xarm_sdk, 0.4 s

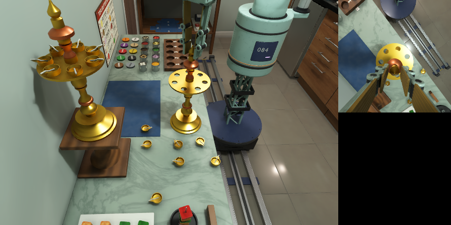R 528 -464 376, 0 0 -100, 71 70 0, 35. Camera 1197 -564 726, -71 2 -70, 3 100 1
arm.set_servo_cartesian([527.9, -464.4, 376.3, -180.0, 0.1, 134.7])
arm.set_gripper_position(170)

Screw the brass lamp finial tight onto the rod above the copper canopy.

arm.set_servo_cartesian([528.0, -464.5, 376.4, -180.0, 0.1, 172.7])
